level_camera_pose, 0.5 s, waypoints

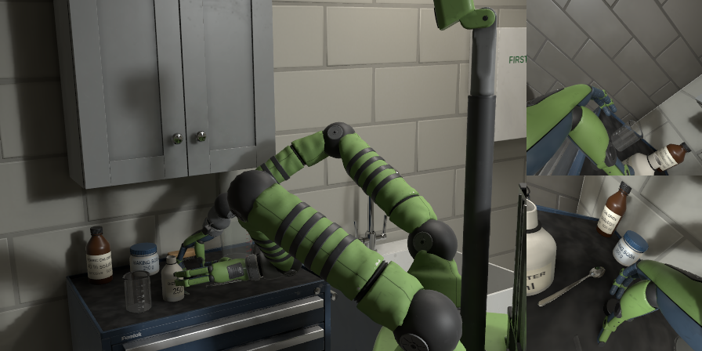R -220 649 1724, 0 100 0, -89 0 45, 67, tips 15 -3 144, 23 79 144, 6 78 144. L -196 543 1477, -78 24 58, 60 0 80, 97, tips 15 15 143, 23 -97 143, 6 -97 144. Camera 664, -1 20 98, 100 3 0
R445662681500600500411500545067t500500500i500500500m500500500 L451636619422524558560500580097t500500500i500500500m500500500

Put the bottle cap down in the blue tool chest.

R445662681500600500410500545054t500514502i499493499m500496499
